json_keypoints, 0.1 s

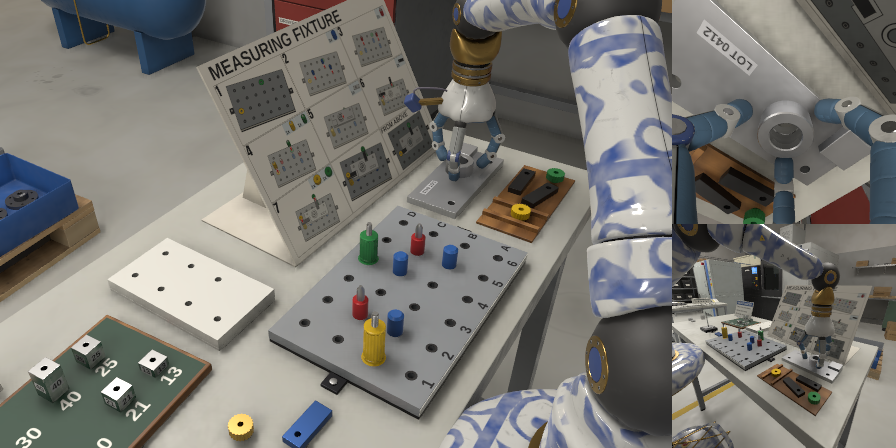R 425 -445 31, 0 1 -100, 19 -98 -1, 58, tips 0 -37 146, 32 18 146, -32 19 146. Base. Camera 85 442 593, 45 -67 -60, -83 -55 -1
{"arm": {"points": [425.2, -446.2, 151.3, 417.8, -406.9, 31.6, 432.9, -483.6, 31.0], "thumb": [0.0, -37.2, 146.3], "index": [32.1, 17.9, 146.1], "middle": [-32.3, 18.6, 146.1]}, "base": [0.0, 0.0, 0.000]}

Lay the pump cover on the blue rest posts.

{"arm": {"points": [425.5, -445.8, 151.1, 418.5, -408.1, 31.3, 433.0, -481.7, 30.8], "thumb": [0.0, -34.2, 146.3], "index": [30.1, 16.9, 146.1], "middle": [-30.3, 17.6, 146.1]}, "base": [-0.1, 0.0, 0.000]}
